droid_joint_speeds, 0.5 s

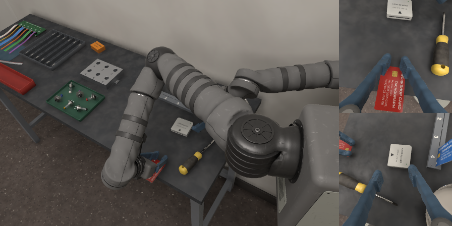R joints 80 -21 -96 82 -125 61 1, 316 394 79, 0 58 -82, 100 0 -1, 56. L joints 90 41 122 125 48 138 116, 173 515 19, 65 -25 -72, -36 -93 0, 20. Camera -304 311 868, 62 19 -76, 20 -98 -8

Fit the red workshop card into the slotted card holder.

[0.00, 0.00, 0.00, 0.00, 0.00, 0.00, 0.00, 0.55, 0.07, 0.27, -0.14, -0.12, -0.22, -0.03, -0.09, 0.52]
